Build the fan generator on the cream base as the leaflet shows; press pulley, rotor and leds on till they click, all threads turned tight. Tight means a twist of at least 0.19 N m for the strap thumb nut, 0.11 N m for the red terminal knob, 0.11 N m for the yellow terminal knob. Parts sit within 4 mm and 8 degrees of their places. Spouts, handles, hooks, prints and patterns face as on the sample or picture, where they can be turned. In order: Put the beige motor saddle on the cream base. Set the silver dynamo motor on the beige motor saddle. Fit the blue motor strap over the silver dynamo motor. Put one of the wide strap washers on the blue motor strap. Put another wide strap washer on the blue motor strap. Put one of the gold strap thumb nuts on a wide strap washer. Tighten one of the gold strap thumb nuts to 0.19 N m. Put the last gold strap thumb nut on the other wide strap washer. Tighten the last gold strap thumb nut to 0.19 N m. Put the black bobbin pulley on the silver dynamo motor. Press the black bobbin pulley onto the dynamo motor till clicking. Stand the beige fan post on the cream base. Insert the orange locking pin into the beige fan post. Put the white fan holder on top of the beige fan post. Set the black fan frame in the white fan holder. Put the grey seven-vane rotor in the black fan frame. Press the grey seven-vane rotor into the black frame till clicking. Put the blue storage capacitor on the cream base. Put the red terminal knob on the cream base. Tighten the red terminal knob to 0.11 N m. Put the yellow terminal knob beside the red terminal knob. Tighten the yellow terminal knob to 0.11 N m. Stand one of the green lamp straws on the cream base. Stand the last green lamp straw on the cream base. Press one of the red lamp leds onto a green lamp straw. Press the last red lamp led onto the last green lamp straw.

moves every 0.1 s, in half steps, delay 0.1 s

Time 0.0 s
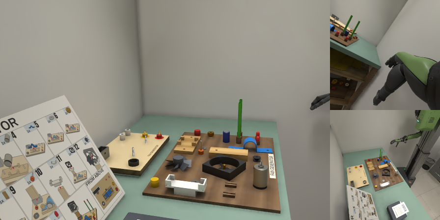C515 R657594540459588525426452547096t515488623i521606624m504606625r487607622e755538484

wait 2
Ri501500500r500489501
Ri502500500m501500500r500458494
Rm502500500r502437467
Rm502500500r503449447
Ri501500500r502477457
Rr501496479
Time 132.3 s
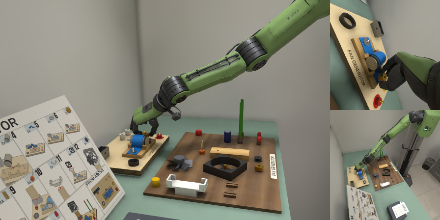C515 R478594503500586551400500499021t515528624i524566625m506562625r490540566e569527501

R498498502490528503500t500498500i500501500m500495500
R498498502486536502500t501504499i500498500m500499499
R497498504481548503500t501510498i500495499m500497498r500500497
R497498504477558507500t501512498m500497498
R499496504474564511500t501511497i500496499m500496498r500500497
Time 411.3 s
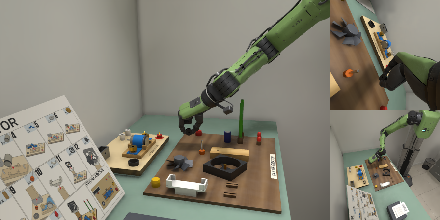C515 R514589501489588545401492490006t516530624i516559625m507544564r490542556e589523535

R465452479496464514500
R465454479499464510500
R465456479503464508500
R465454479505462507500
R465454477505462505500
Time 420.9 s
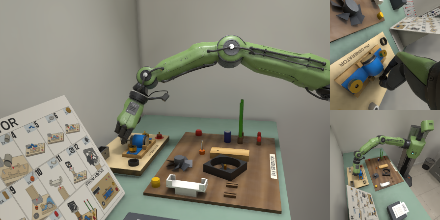C515 R461594492463587532474524406006t516530624i516559625m507545562r490543556e551524501

R502500500500500498500
R502500498500498498500
R506500497498498500500
R508500497494500501500
R510498499494500501500
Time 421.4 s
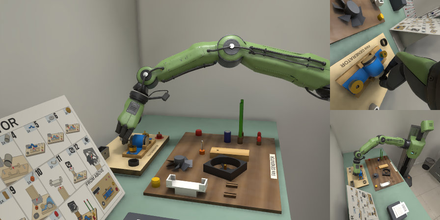C515 R462594492463588531475522406006t516530624i516559625m507545562r490543556e552524503

R508500499494500501500
hold
hold
hold
R502498500497500504500
R504498501493500505500
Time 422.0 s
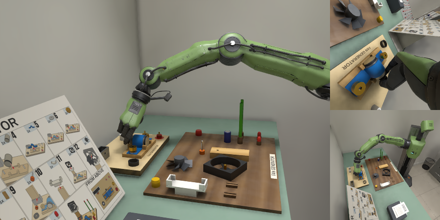C515 R463594491462588528474520405006t516531624i516559625m507545562r490543556e553522505

R506498501
R506500499496500501500
R504500499496500501500
hold
hold
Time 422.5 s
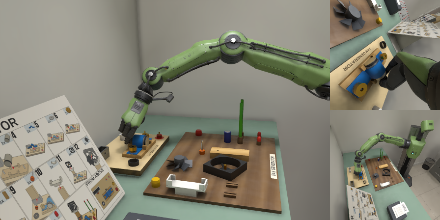C515 R464594491460588525473515405006t516531624i516559625m507545562r490543556e554521509

hold
Rt502514496i502488496
Rt500505499i500496499
Rt500499500i500501500
R500500500t500498500i500502500
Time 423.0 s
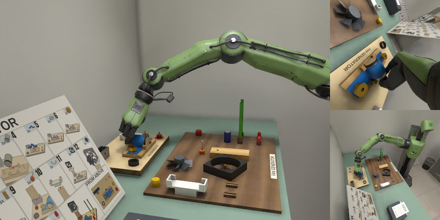C515 R464594491460588525473514405007t516530624i516560626m507545562r490543556e554521509

Rt500497500i500502500
Rt500496500i499503500
Rt500492500i499510500m500499505r500498504
Rt499495500i499508500m500499504r500497506
Rt500498500m500499508r500497507
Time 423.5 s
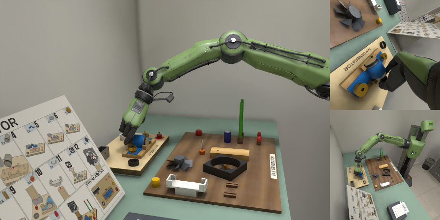C515 R464594491460588525474515405018t516523624i515567626m507544565r490542558e554521509

Rt500501500m499500506r500499505
Rt500501500m499500506r500500504
Rm500500502
Rm500500502
Rm500500502r500500501
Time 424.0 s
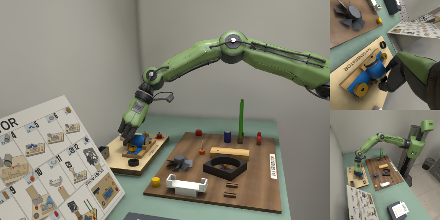C515 R464594491460588525474515405019t515523624i515571626m506543574r490540566e554521509

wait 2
R498486500
R496472499
R494466497498498500500e501492494
R497470495
R496484497
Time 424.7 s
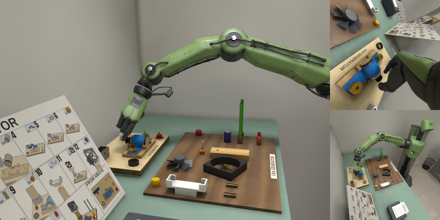C515 R463588491460589523475514404019t515523624i515571626m506543574r490540566e554520508

hold
R502500500
hold
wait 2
Rt500499500i500502500m500500501
Rt499492502i501510502m499501512
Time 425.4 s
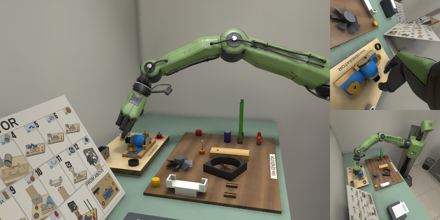C515 R463587491460589523475513404019t515523624i515571626m506543574r490540566e554520508

Rt499479501i502520501m499512532
Rt500471499i505526499m499540546
Rt500473497i504523497m500559537
Ri503515497m501545518
Ri504507499m501527503
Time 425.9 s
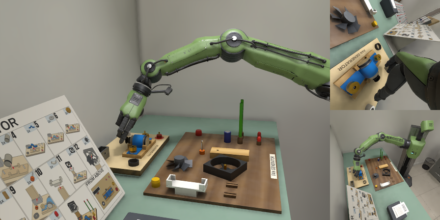C515 R463587491460589523475513404095t515489623i520603625m505596625r490540566e554520508

Rm501511500
Ri503501500
hold
hold
R500496500
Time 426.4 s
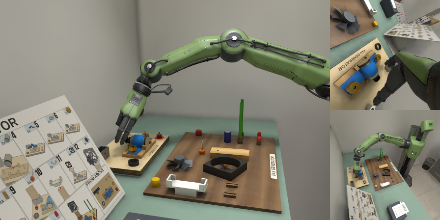C515 R463587491460589523475513404096t515487623i524606624m506606625r490540566e554520508

R500490500e500490498
R500478498e500478498
R502468498e500466500
R502458500e500458500
R502450500e500454500
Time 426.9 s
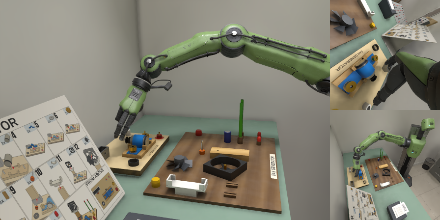C515 R463581491460589523475514404096t515487623i524606624m506606625r490540566e554514508

R500442500e500452498
R500444500e500452498
R502448500e500452498
R502454500e500454500
R502452500e500454500
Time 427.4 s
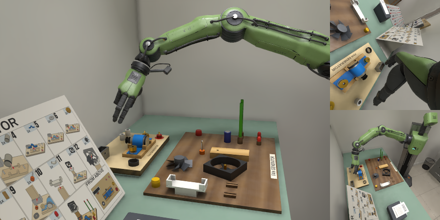C515 R463567491460589523475513404096t515487623i524606624m506606625r490540566e554501507

R502452498e500454498
R502452498e500454498
R502452498e500454500
R502450500e500454500
R502452500e500454500
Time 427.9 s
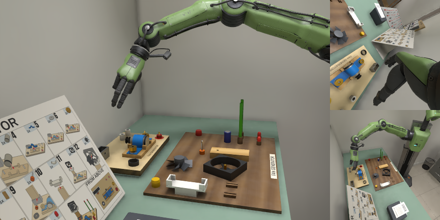C515 R463554491460589523475513404096t515487623i524606624m506606625r490540566e554488507

R502454500e500454500
R502452500e500454498
R500452500e500454498
R500452500e500454498
R502452498e500454498
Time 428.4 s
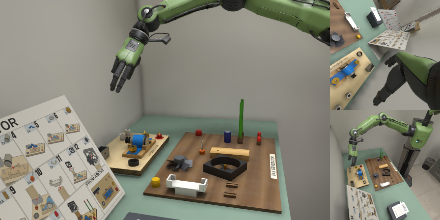C515 R462542491460589523475513404096t515487623i524606624m506606625r490540566e554476507

R502450498e500454500
R502454500e500454500
R502464500e500456500
R502476500e500470500
R500486500e500484500
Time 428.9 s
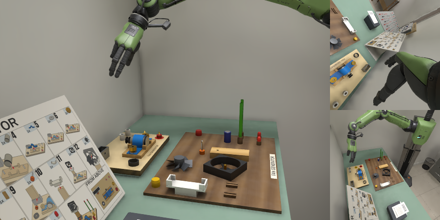C515 R463532491460589523475514404096t515487623i524606624m506606625r490540566e554464508

hold
hold
hold
R500498498
hold
R502506502497502504500t501502501i500498501m500498500
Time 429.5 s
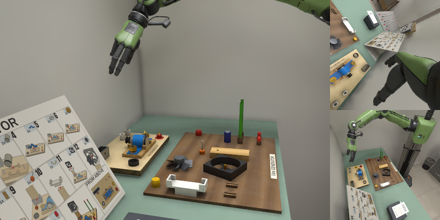C515 R463531491460588523474513404096t515487623i524606624m506606625r490540566e554464508

R503516508492504513500
R508526513487506522500
R514528512482508530500t500501500
R523526509478512529500
R525520506474516525500
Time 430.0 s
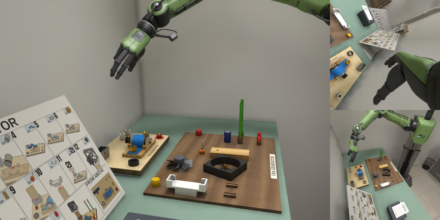C515 R465537493445582516467496406096t515489623i524604625m506605625r490540566e561466524

R523512505471518520500
R520508505468518516500
R517506506464516511500
R513506506465514507500
R508508503463514507500
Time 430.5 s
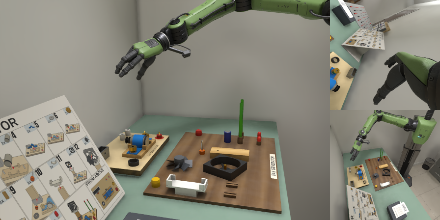C515 R469540494436577500455462419096t515489623i524604625m506604625r490540566e571483542

R504510501463516507500
R500514498465518507500
R497516495467520505500
R493520493471526506500
R491524491475530505500
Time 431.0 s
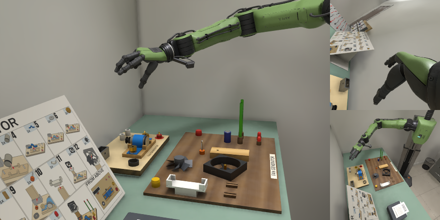C515 R469543493431572491446440441096t515489623i524604625m506604625r490540566e577507547

R491524489480534501500
R491522489484536500500
R493520489488538496500
R497520492491538493500
R499518494491538489500
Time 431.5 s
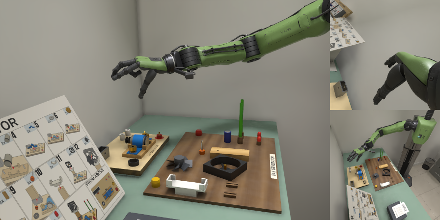C515 R467549491431573503430435470096t515489623i524604625m506604625r490540566e578529539

R499516496492536485500
R499514496492536483500
R498514498493534481500
R498512498493532477500
R500512498495530475500
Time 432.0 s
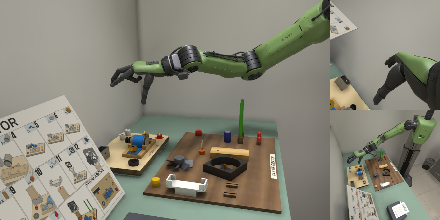C515 R467554491447583517415447499096t515489623i524604625m506604625r490540566e574541524

R500514500494528473500
R500514500494528471500
R500516500494526469500
R500518498495522467500
R500526498495520467500
